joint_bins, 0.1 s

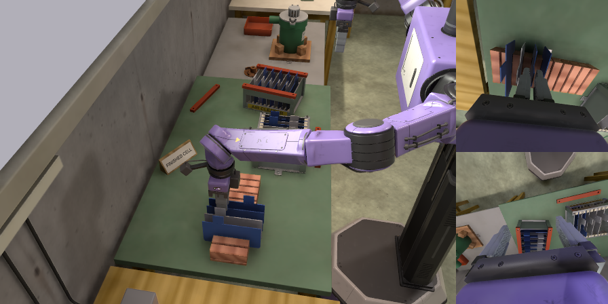R joints 135 76 70 139 73 121 -159, 320 -240 292, 0 0 -100, 0 100 0, 94. L joints 104 50 57 69 -48 -86 -139, 592 397 113, 0 0 -100, 3 -100 0, 13. Torso joints 766. Base. Camera 406 1103 944, 17 -73 -66, -98 -21 -2

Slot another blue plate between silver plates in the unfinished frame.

128 128 128 128 128 128 128 255 127 128 130 128 127 127 129 35 128 128 128 128
